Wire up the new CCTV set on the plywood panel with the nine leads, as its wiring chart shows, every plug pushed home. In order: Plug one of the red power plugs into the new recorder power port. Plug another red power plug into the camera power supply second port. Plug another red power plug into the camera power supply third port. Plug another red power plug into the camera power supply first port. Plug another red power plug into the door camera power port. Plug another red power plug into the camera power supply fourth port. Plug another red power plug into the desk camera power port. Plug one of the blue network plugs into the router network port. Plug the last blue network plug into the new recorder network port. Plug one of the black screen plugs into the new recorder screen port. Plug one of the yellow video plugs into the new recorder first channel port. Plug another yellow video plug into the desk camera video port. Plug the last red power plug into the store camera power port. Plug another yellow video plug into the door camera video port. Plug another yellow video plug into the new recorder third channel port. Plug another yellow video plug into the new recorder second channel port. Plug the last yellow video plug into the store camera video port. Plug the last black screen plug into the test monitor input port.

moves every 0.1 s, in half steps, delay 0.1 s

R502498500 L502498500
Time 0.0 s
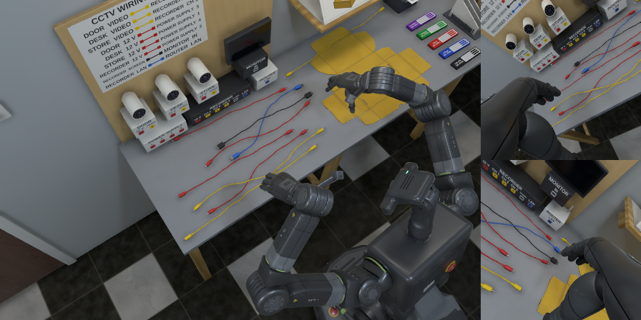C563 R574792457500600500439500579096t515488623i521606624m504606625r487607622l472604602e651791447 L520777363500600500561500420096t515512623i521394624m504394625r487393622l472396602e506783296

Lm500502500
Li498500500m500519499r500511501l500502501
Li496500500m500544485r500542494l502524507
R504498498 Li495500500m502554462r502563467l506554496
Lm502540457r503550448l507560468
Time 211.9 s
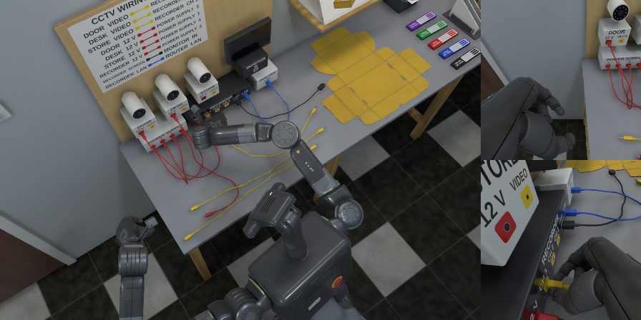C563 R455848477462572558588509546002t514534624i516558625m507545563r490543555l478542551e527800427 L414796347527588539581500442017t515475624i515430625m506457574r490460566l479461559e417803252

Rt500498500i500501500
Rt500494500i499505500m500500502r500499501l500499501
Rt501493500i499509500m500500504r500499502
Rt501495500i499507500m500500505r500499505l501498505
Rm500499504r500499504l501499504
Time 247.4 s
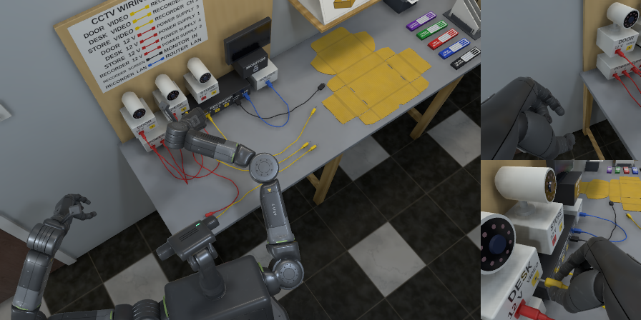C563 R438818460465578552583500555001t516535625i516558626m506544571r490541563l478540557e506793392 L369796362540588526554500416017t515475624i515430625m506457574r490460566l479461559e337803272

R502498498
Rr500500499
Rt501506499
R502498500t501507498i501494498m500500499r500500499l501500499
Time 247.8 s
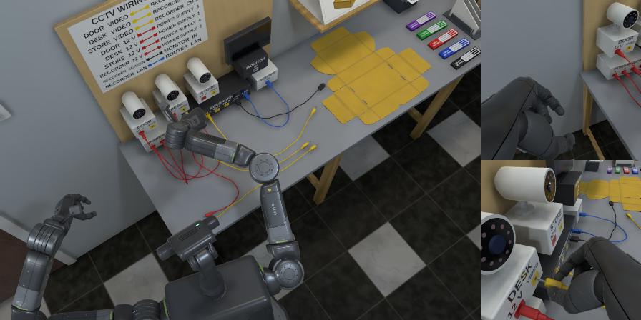C563 R438818460465578552583500555001t516535624i516558625m506544568r490541561l478541555e506793392 L369796362540588526554500416017t515475624i515430625m506457574r490460566l479461559e337803272

R500498502t501508498m500500498r500500498
R498498504t501507498l500500499
hold
R500498502
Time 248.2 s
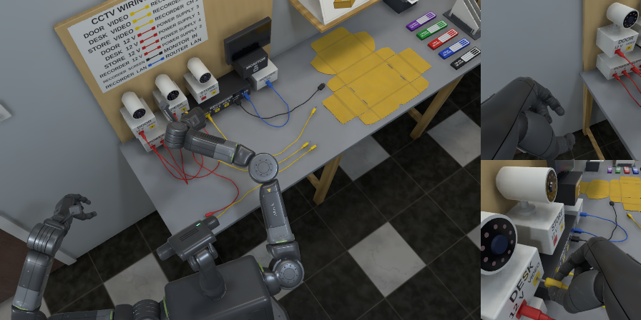C563 R438818461465578552583500556001t516535624i516558625m506544567r490541559l479541554e505793392 L369796362540588526554500416017t515475624i515430625m506457574r490460566l479461559e337803272

R500498502
R500498502
hold
hold
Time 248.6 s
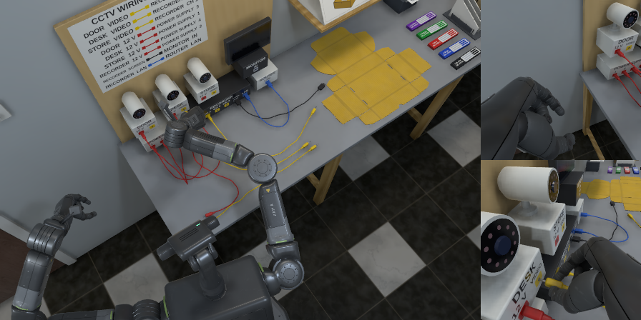C563 R438818462465578552583500555001t516535624i516558625m506544567r490541559l478540554e505793391 L369796362540588526554500416017t515475624i515430625m506457574r490460566l479461559e337803272

R502496502t502509498i501492498m500501499r500501499l501500499
R500494502t502512496i501489496m500501498
R498494504498506502500t503519493i503481493
R496494504496510506500t505528487i506472486r499501499l500501499
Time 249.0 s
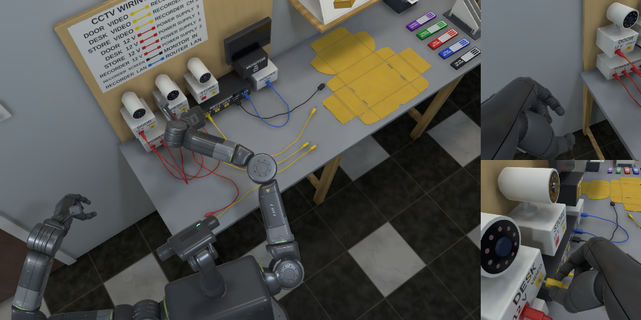C563 R437818462465578552583500555001t515536624i516558626m506545566r490542558l479540553e504793391 L369796362540588526554500416017t515475624i515430625m506457574r490460566l479461559e337803272

R494496506497512508500t505530486i506470485m500500499r499501498
R495498508496512506500m500500498l500501499
R495498508496512506500
R493500511496510506500l500500499
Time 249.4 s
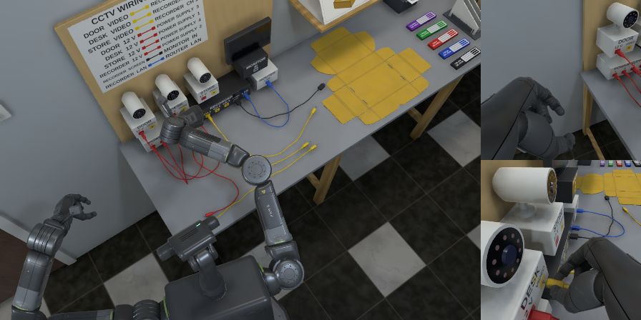C563 R436817463467578553587505549000t514537624i516558625m506545564r490543557l478542552e499793390 L369796362540588526554500416017t515475624i515430625m506457574r490460566l479461559e337803273

R493500513496508506500
R491502513
Rt509528487
hold
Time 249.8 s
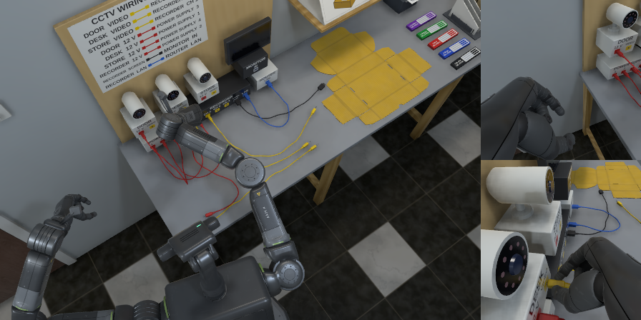C563 R435817464467578553590509543000t513538623i516558626m506545563r490543556l478542551e494794389 L369796362540588526554500416017t515475624i515430625m506457574r490460566l479461559e337803273

hold
hold
hold
R500500502
R502498498500500500500t507522491i504477490
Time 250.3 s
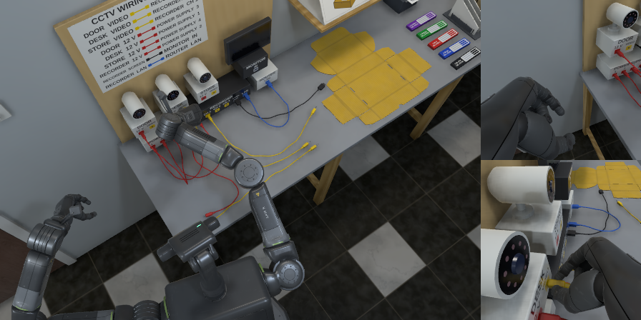C563 R435817464467578553590509543000t513538623i516558626m506545563r490543556l478542551e494794389 L369796362540588526554500416017t515475624i515430625m506457574r490460566l479461559e337803273

Rt502508498i501492498
R502498500t499500500i499500500
Rt499499500i499501500
Rt500498499i500501499
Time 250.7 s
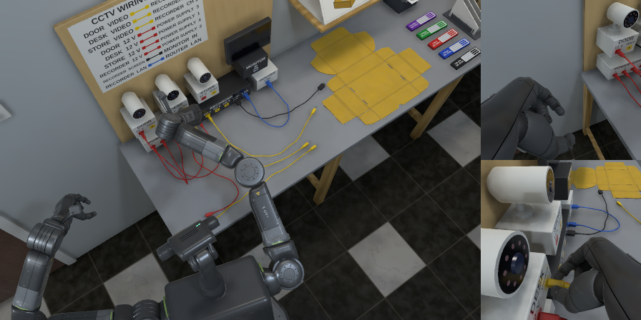C563 R435817464467579553590508543000t513537624i516559626m506545563r490543556l478542551e495794389 L369796362540588526554500416017t515475624i515430625m506457574r490460566l479461559e337803273

Rt501498499i500502499
Rt501494500i499505499m500500502r500499501l500499501
Rt501491501i499508500r500498504
Rt501493501i499505500m500499507l501498505
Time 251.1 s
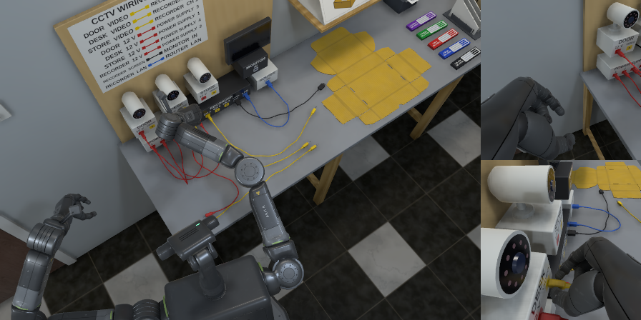C563 R435817464467579553590509543005t513533623i516562625m506545563r490543557l478541551e495794389 L369796362540588526554500416017t515475624i515430625m506457574r490460566l479461559e337803273

Rm500499504r501498504l501499504
Rt501499500m500498505r500499505
Rm500499504l500500502
Rr500501503
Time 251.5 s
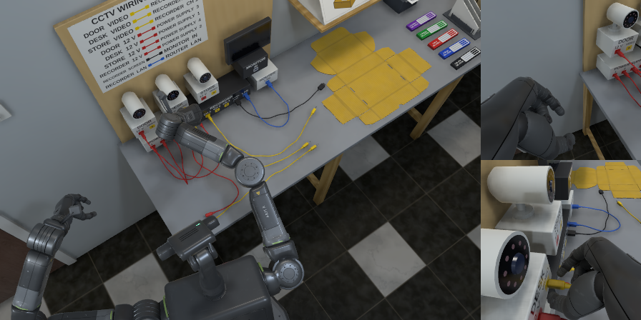C563 R435817464467579553590509543014t514527624i515568625m507543569r490540562l478540556e495794389 L369796362540588526554500416017t515475624i515430625m506457574r490460566l479461559e337803272

Rm500500502r500500502l500500502
Rm500501502
Rr500500501l501500502
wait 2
R516486479t500499500i500501500
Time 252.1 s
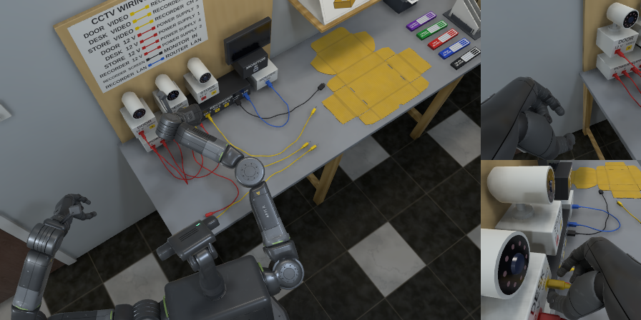C563 R435817464467579553590509543014t515527624i515568625m507543573r490540566l479539559e495794389 L369796362540588526554500416017t515475624i515430625m506457574r490460566l479461559e337803272

R529474458500498500500
R543474434500492502500
R552486418500486502500
R555502407500480502500
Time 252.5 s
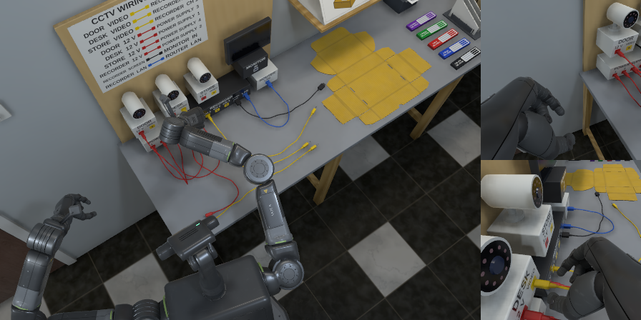C563 R440814457466578552589509545015t515526624i515569625m507543574r490540566l479539559e505791390 L369796362540588526554500416017t515475624i515430625m506457574r490460566l479461559e337803272

R553510406502476502500e606490502
R553518406502474500500e598484492
R551520406500472500500e595490488
R545524410500466502500
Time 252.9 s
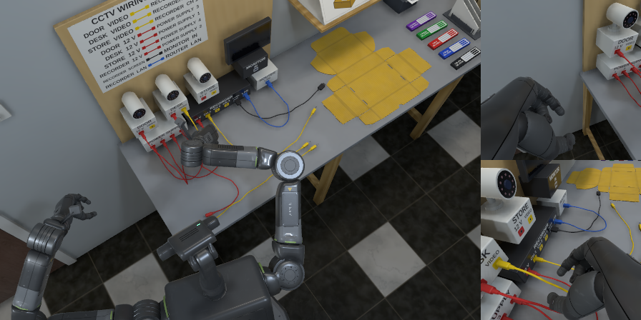C563 R450816438457577548580508559015t514526624i515569625m507543574r490540566l479539559e527788391 L369796362540588526554500416017t515475624i515430625m506457574r490460566l479461559e337803272

R536526421500462502500
R525528438502462502500
R512526455502462502500
R503526468502462502500e552540498
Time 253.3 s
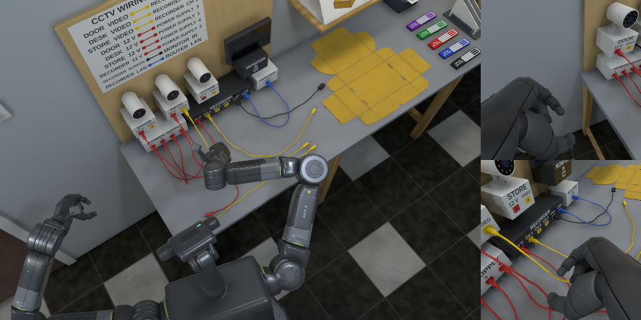C563 R457821421446575537563508577015t514526624i515569625m507543574r490540566l479539559e545791389 L369796362540588526554500416017t515475624i515430625m506457574r490460566l479461559e337802272

R498524476502462504500
R496526480502462504500
R494522480504462504500
R494524480504462502500
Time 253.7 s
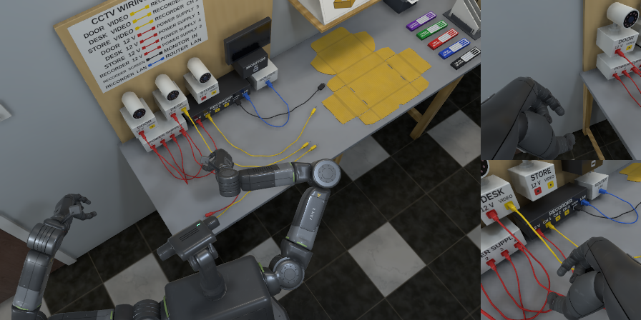C563 R456827415436574522539507592015t514526624i515569625m507543574r490540566l479539559e555799388 L369796362540588526554500416017t515475624i515430625m506457574r490460566l479461559e337803272

R494524480502462502500
R495526482502462504500
R495526482504462504500
R495524482504464504500
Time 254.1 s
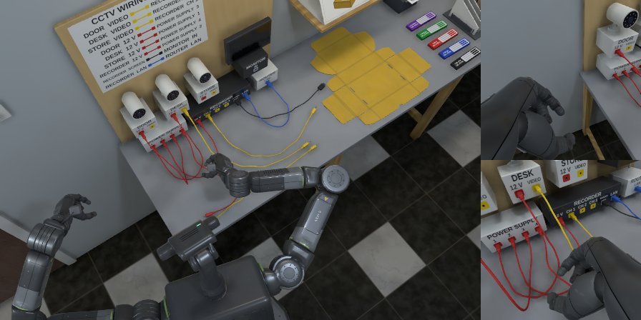C563 R454832410431572505513505599015t514526624i515569625m507543574r490540566l479539559e562806386 L369796362540588526554500416017t515475624i515430625m506457574r490460566l479461559e337803272

R493524483502464502500
R493524483502464502500
R493524485502464504500e519514488
R495520484502468504500e513512491
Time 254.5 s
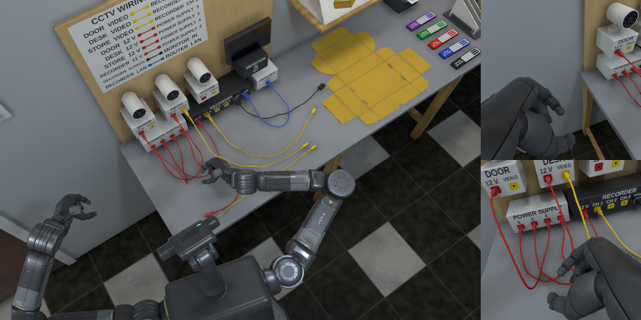C563 R452838406431572488486503599015t514526624i515569625m507543574r490540566l479539559e568811383 L369796362540588526554500416017t515475624i515430625m506457574r490460566l479461559e337803272

R495516486502474502500e510508495
R495514488502478502500
R497510492502484502500
R500506494
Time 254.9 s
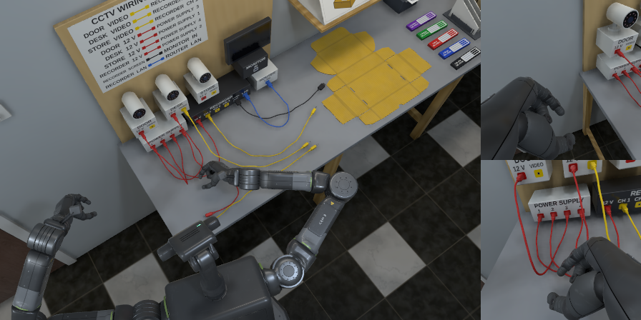C563 R451842403434571476466501594015t514526624i515569625m507543574r490540566l479539559e570813382 L369796362540588526554500416017t515475624i515430625m506457574r490460566l479461559e337803272

hold
R502498498500498500500
hold
R502498500500500500500
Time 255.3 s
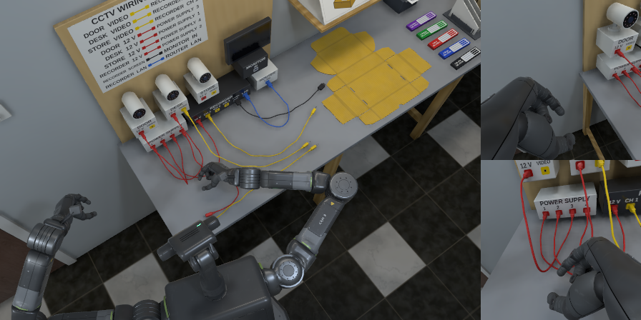C563 R450843402434571473463500593015t514526624i515569625m507543574r490540566l479539559e570814382 L369796362540588526554500416017t515475624i515430625m506457574r490460566l479461559e337803272

B496499500
B485495500
B470489500
B457485499
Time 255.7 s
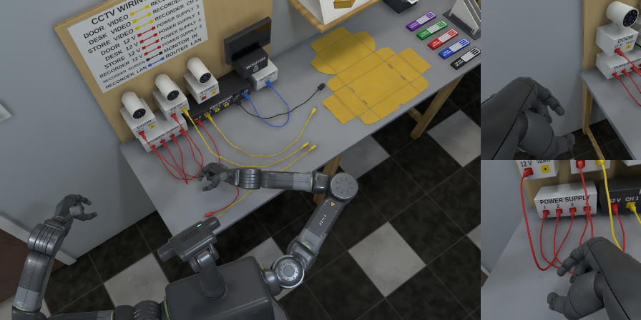C563 R451844401435571473463501593015t514526624i515569625m507543574r490540566l479539559e572814380 L370797361540588525554499416017t515475624i515430625m506457574r490460566l479461559e338803270

B452484499
B456485499
B466489500
B481494500
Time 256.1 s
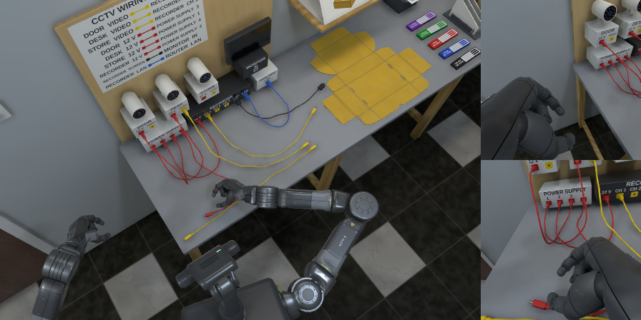C563 R466842383434571474463500593015t514526624i515569625m507543574r490540566l479539559e585813363 L384795342540588526554501416017t515475624i515430625m506457574r490460566l479461559e351803254

hold
hold
hold
hold
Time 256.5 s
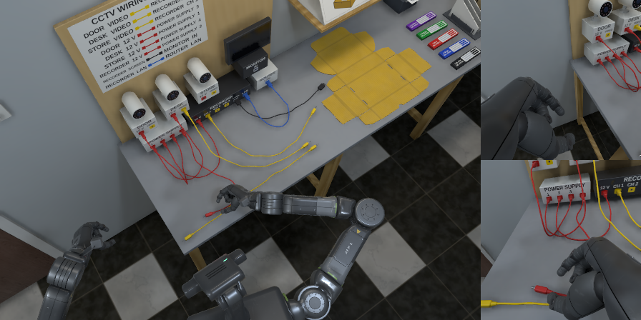C563 R468843381434571473463501593015t514526624i515569625m507543574r490540566l479539559e587814360 L386796340540588525554500416017t515475624i515430625m506457574r490460566l479461559e354803250

hold
hold
hold
hold
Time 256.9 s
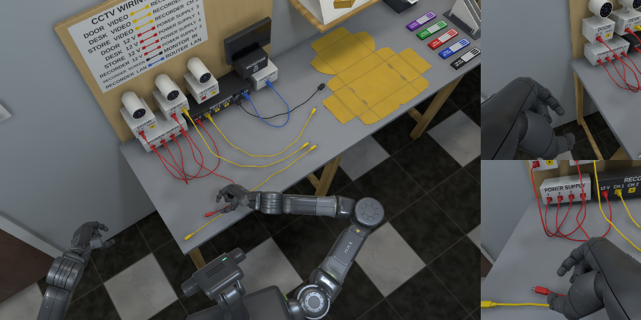C563 R468843380434571474463500593015t514526624i515569625m507543574r490540566l479539559e587814360 L386796340540588526554500416017t515475624i515430625m506457574r490460566l479461559e354803250

hold
hold
R500508500
R498518502500502500500
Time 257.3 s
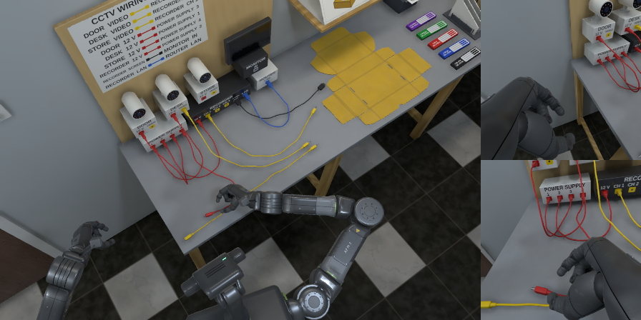C563 R468843380434571473463500593015t514526624i515569625m507543574r490540566l479539559e587814360 L386796340540588525554500416017t515475624i515430625m506457574r490460566l479461559e354803250

R498524502
R500520500
R502512498
hold
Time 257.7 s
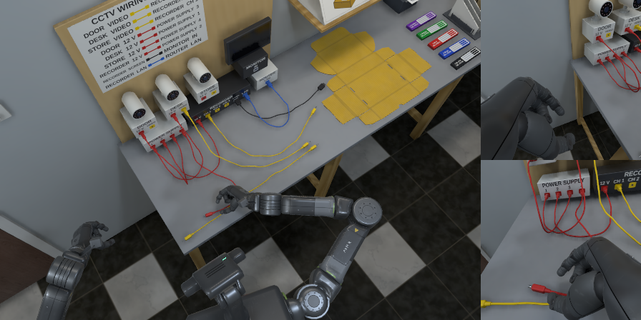C563 R467847381434571474464501593015t514526624i515569625m507543574r490540566l479539559e587816360 L386796340540588525554500416017t515475624i515430625m506457574r490460566l479461559e354803250

hold
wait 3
R500498500
hold
hold
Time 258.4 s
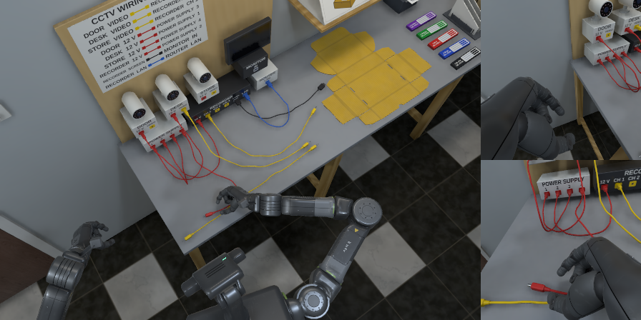C563 R467848381434571474464501593015t514526624i515569625m507543574r490540566l479539559e587816360 L386796340540588526554500416017t515475624i515430625m506457574r490460566l479461559e354803250

hold
R483506493504500496500
R463516489505498492500
R455526488505498490500
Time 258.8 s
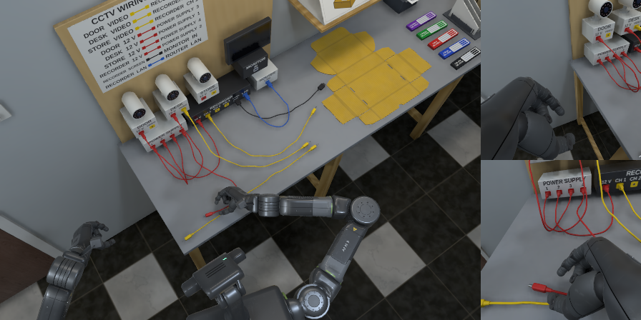C563 R465849380436572475463500593015t514526624i515569625m507543574r490540566l479539559e585816361 L387796340540588526554500416017t515475624i515430625m506457574r490460566l479461559e354803250

R459528489505498490500t500502500i500498500
R473528490t501508500i501492500
R487524493t501504500i501495500
R498514496t501506498i501493498r500500499
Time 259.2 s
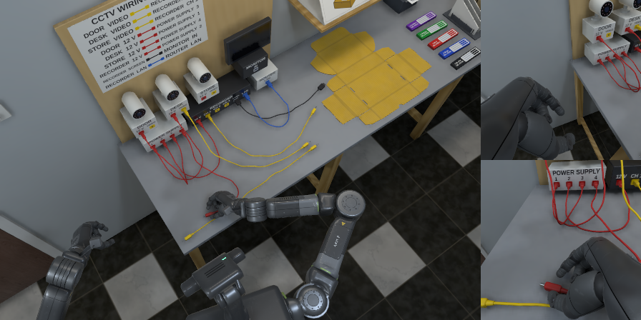C563 R457856379441577476462500593009t515530624i515564625m507543574r490540566l479539559e576818367 L386796340540588525554500416017t515475624i515430625m506457574r490460566l479461559e354803250

Rt499500500i500498500r499500500
Rt499501501i500498501r500500501
Rr500500501
Rt499502501i500497501
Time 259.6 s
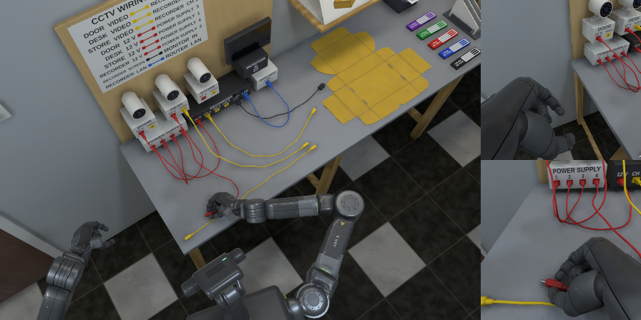C563 R457856378440576476462499593004t516533624i516560625m507543574r490540566l479539559e575819367 L386796340540588526554500416017t515475624i515430625m506457574r490460566l479461559e354803250

Rt499502499i500497499
Rt500512496i502487495m500500499r500500498l500500499
Rt501521493i504479492m500500497r500500497l500500497
Rt501523491i504479491r500500497
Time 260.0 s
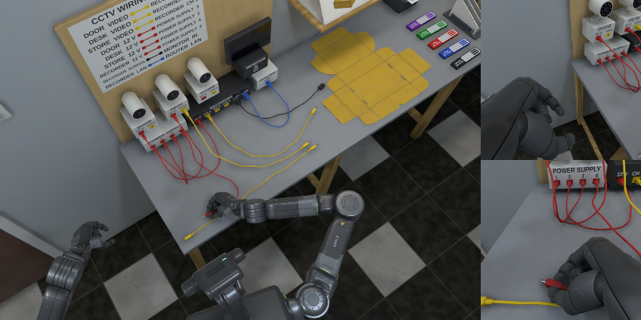C563 R457857378440576476462500593001t517534624i517556625m507543573r490540565l479539559e575819367 L386796340540588525554500416017t515475624i515430625m506457574r490460566l479461559e354803250

Rt501524491i502478490m500500497r500500497l501501497
Rt501521492i500479491m500500497r500500497
Rt501520493i504482492m500500497r500500497l501501498
Rt501517494i503484494m500500497r500500497l500500498
